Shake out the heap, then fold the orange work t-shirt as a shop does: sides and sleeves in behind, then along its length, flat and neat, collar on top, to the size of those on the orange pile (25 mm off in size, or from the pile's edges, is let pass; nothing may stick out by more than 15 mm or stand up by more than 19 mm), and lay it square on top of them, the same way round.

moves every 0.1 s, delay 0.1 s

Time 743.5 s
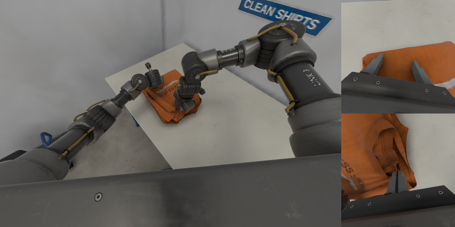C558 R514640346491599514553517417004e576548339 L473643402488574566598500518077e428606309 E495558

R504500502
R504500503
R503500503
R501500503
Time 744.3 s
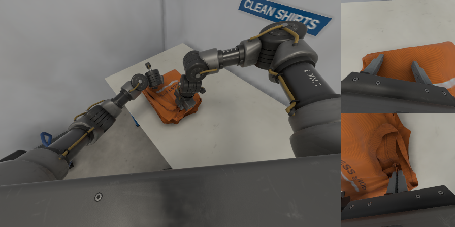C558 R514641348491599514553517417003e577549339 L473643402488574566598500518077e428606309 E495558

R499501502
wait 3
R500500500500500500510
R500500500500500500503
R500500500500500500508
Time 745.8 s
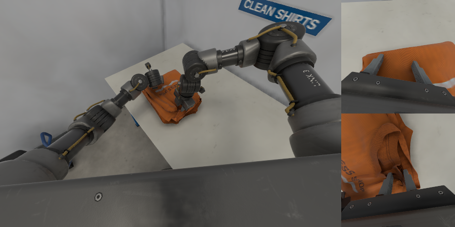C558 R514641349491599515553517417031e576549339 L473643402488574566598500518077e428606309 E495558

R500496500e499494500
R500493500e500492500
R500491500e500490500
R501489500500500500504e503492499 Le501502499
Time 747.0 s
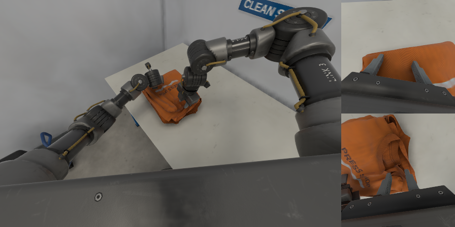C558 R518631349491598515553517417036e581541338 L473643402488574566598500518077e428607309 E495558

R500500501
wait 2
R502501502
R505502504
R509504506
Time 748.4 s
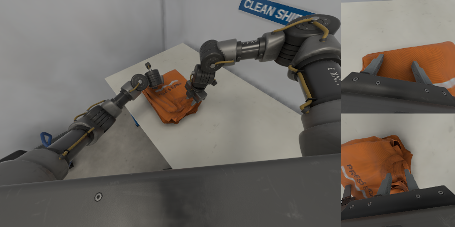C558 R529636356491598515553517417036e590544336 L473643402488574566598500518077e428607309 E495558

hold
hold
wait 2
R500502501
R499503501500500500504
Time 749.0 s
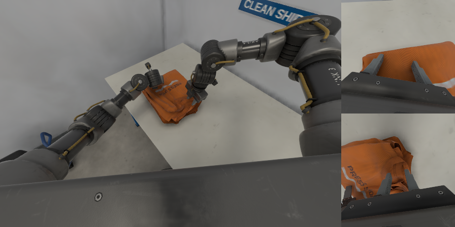C558 R529635356491598515553517417036e590545336 L473643402488574566598500518077e428607309 E495558

R498505502
R498506503500501500506
R498508503
R498509502
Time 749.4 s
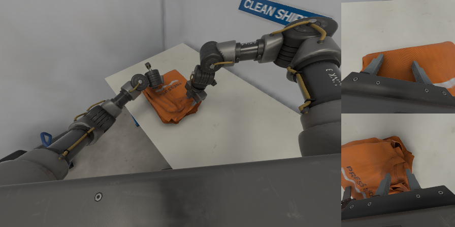C558 R528638357491598515552517416042e589546337 L473643402488574566598500518077e428607309 E495558

R499510501
R499510501
R499509501
R500508501
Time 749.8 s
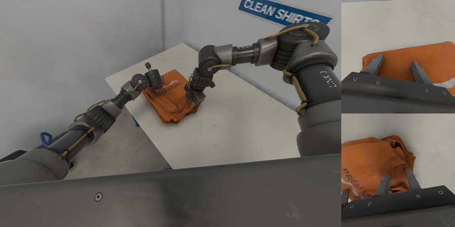C558 R528642358491598515552517416042e588549337 L473643402488574566598500518077e428607309 E495558

R500506501
R500504501
hold
hold
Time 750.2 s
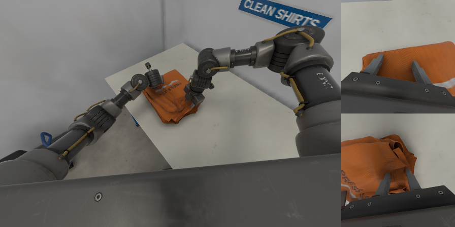C558 R528644358491598515552517416042e588551337 L473643402488574566598500518077e428607309 E495558

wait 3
R499501501500500500496
R499501502500500500492
R499501502
R498501502500500500490
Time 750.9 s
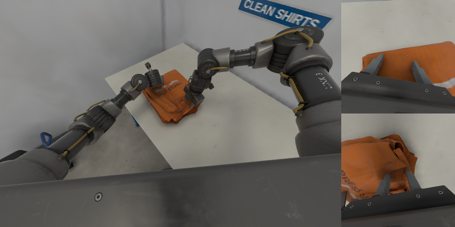C558 R527644359491598515552518416034e588551337 L473643402488574566598500518077e428607309 E495558

R498502502500500500497
R498501503500500500494
R499501503e497496501
R498501503500500500497e497496501
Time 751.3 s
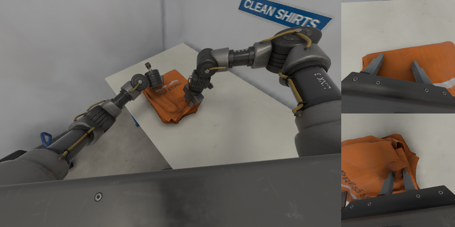C558 R527644359491598515552517416026e587550337 L473643402488574566598500518077e428607309 E495558

Re499501500
R498501502500500500496
R499502503
R499502503
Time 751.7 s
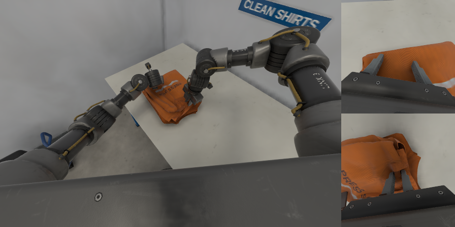C558 R526645360491598515552517416019e586551337 L473643402488574566598500518077e428607309 E495558

R499501502
hold
hold
R499501502500500500496
R498501502500500500491
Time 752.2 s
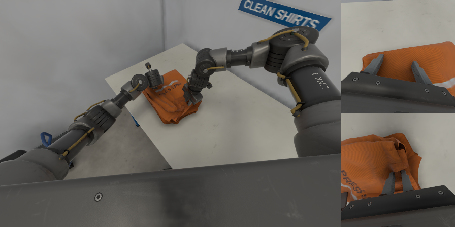C558 R526645361491598515552517416019e586551338 L473643402488574566598500518077e428607309 E495558

R498501503
hold
R499500502
hold
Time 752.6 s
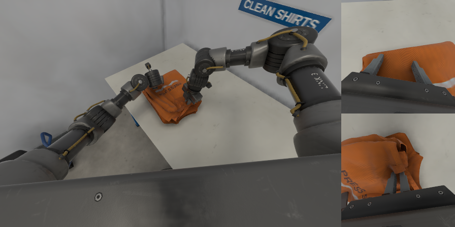C558 R526645361491599515552517416010e585551338 L473643402488574566598500518077e428607309 E495558

R499501501500500501497
hold
R500501500500500500503
hold
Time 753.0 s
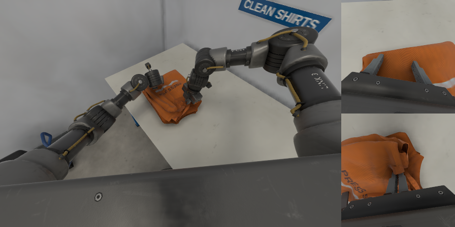C558 R525645362490598515552518416005e586551338 L473643402488574566598500518077e428607309 E495558

R500501500500500500497
hold
hold
R500500501500500500503
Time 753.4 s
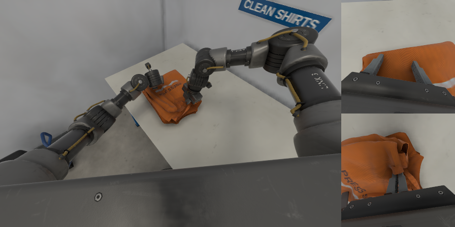C558 R526645361490598515552518416004e586551338 L473643402488574566598500518077e428607309 E495558

R500500501500500500495
hold
R500501500
hold
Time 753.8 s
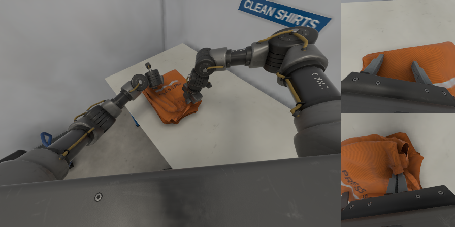C558 R526645361490598515552518416003e586551337 L473643402488574566598500518077e428607309 E495558

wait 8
R500501501
hold
hold
R500501500
hold
hold
R500499501
R500497501
R500495500500499499500
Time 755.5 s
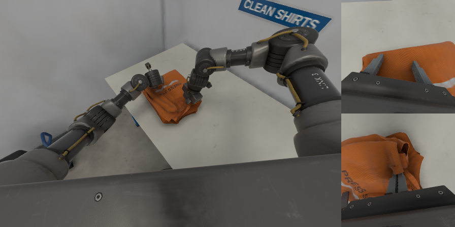C558 R526644362490598515552518416003e586551337 L473643402488574566598500518077e428607309 E495558

R500495500
R499495500
R500495499
R501495497
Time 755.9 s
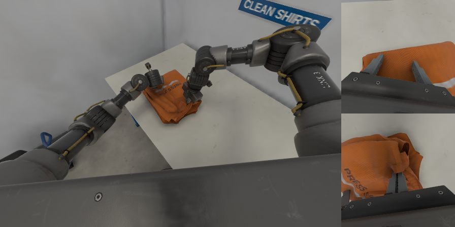C558 R526642361491598515553518417003e586550337 L473643402488574566598500518077e428607309 E495558

R502497496
R502498495
R502499495
R502499496
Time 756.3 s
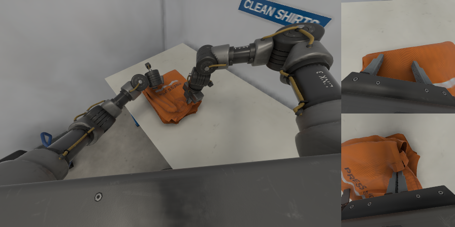C558 R527641359491598515553518417003e587549337 L473643402488574566598500518077e428607309 E495558

R501500497
hold
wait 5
R501499499
R502498497499500500500
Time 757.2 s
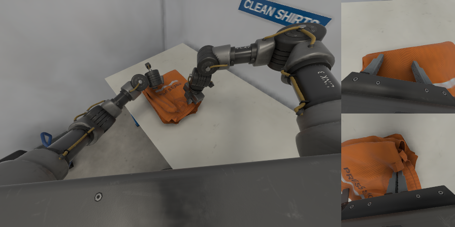C558 R527641359491598515553518417003e588549337 L473643402488574566598500518077e428607309 E495558

R502497495
R502498494
R501498494
R499499495e500496500
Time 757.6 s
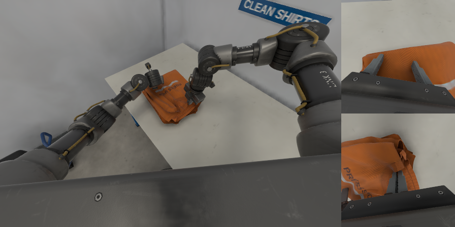C558 R528640357491599514553517417003e589548337 L473643402488574566598500518077e428607309 E495558

R496499495e496496501
R494500495
R494500495
R494500495
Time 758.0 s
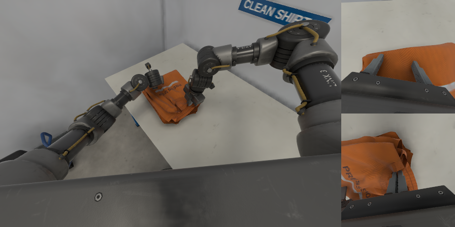C558 R526640354491599514553517417003e587547337 L473643402488574566598500518077e428607309 E495558

R495500495
R496500496
hold
hold
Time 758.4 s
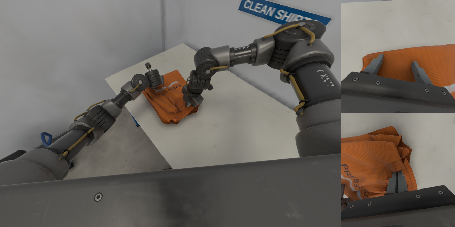C558 R524640353491599515553517417003e586548337 L473643402488574566598500518077e428607309 E495558

hold
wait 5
R500500499
R499500498
R499500497
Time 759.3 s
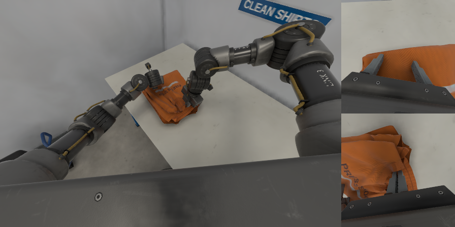C558 R524640352491599514553517417003e586548337 L473643402488574566598500518077e428607309 E495558

R499500497
R499501496
R499501495
R499500495
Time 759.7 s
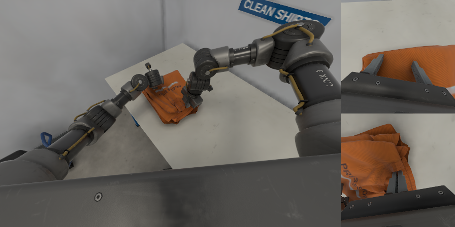C558 R524640351491599514553517417003e586548338 L473643402488574566598500518077e428607309 E495558

R499500496
hold
R500500498
R500500499
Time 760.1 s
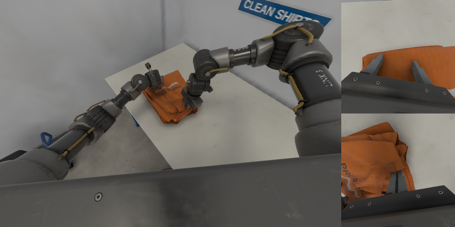C558 R523640349491599514553517417003e585548338 L473643402488574566598500518077e428607309 E495558

hold
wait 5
R499500501
R498501502
R498501503
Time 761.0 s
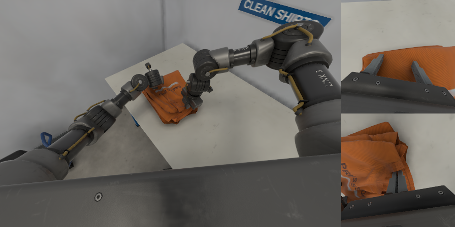C558 R523640350491599514553517417003e585548338 L473643402488574566598500518077e428607309 E495558

R498502505
R497502506
R497502505
R497501504501500500500
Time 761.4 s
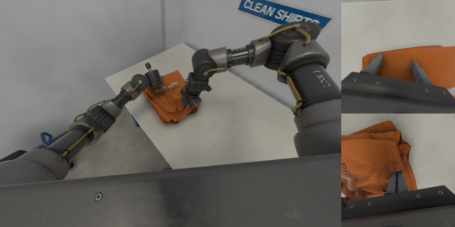C558 R522641352491599514553517417003e584549338 L473643402488574566598500518077e428607309 E495558

R498501503
hold
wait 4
R500500501500500500510
R500500501500500500503
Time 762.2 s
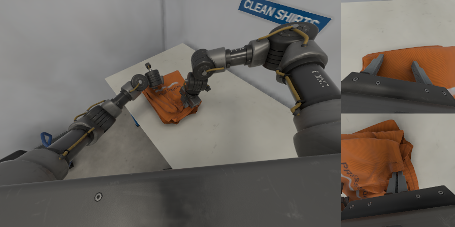C558 R522641353491598515553518417003e583549338 L473643402488574566598500518077e428607309 E495558

R500500500500500500508
R500500500
R500500501499500500508
hold
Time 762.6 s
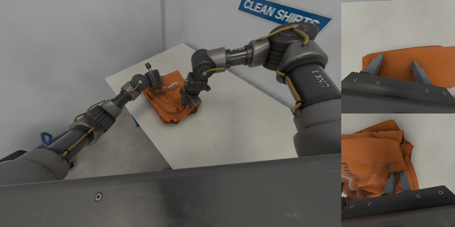C558 R522641353491598515553518417018e584549338 L473643402488574566598500518077e428607309 E495558

R500500501500500500509
R500499500
hold
R500497500
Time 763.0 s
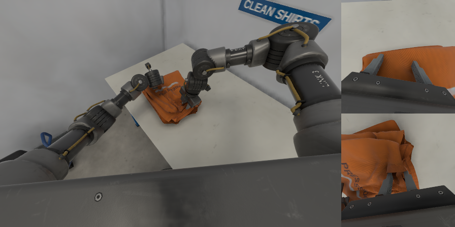C558 R522641353491598515553518417030e584549338 L473643402488574566598500518077e428607309 E495558

R500494500
R500490500
R500487500499500501504
R501485500
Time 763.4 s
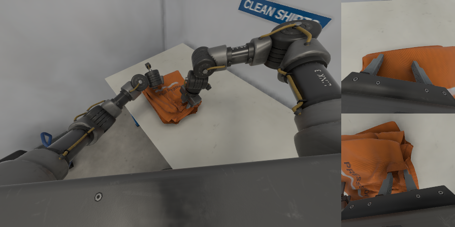C558 R522638353491598515553518417030e584546338 L473643402488574566598500518077e428607309 E495558

R504486501500500500505
R509486504
R513486507
R516487509e514487495
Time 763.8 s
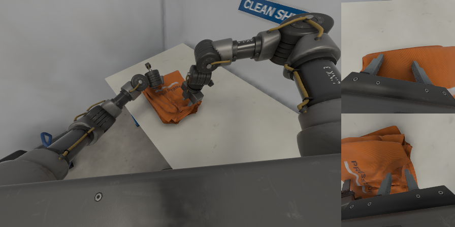C558 R525632354490598515553518417035e588542337 L473643402488574566598500518077e428607309 E495558

R517488509
R515490508
R511493506
R506496504
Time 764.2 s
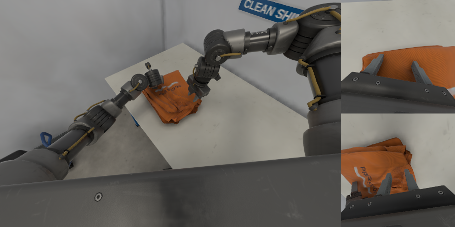C558 R531627357490598515553518417035e594538335 L473643402488574566598500518077e428607309 E495558

hold
hold
hold
L500500500499500499497
L500497499499500499492
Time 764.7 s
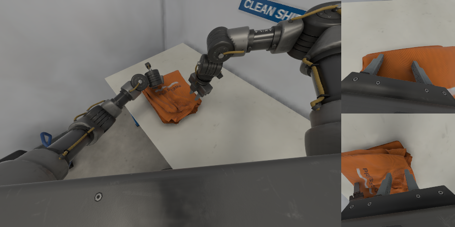C558 R532626358490598515553518417035e594538334 L473643402488574566598500518077e428607309 E495558

L500493498
R500500500 L500489497500500500490
L501486497500499500493
L502485496500500500492
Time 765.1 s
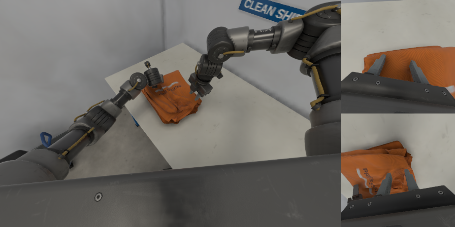C558 R532626357490598515553517417035e594538334 L473640401488575565598500518062e429607309 E495558

L501485497500500499500
L500488497500500500497
L500490498
L500493498
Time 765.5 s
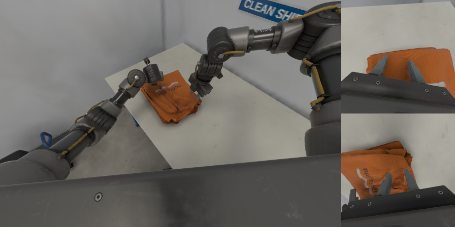C558 R532626357490598515553518417035e594538334 L473634399488575565598500518055e430607308 E495558

hold
hold
hold
Le499495503
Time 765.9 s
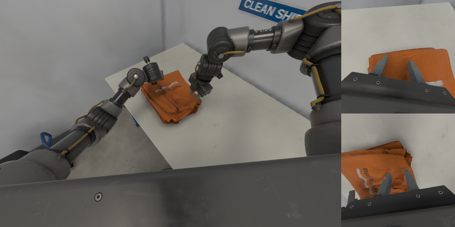C558 R532626357490598515553518417035e594538334 L473633399488575565598500518055e430608308 E495558

Le497490507
Le495484511
Le494481513
Le496479513
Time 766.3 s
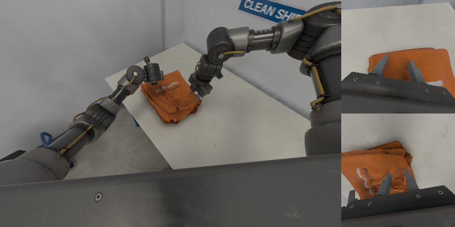C558 R532626357490598515553518417035e594538334 L473633399488574566598500518055e428602312 E495558

Le497477514
Le496474515
Le496471515
L500500500e497469515
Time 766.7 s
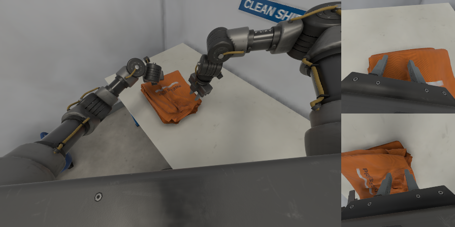C558 R532626357490598515553517417035e594538334 L473633399488574566598500518055e426592318 E495558

Le499468514
Le499465514
Le501466512
Le502465511
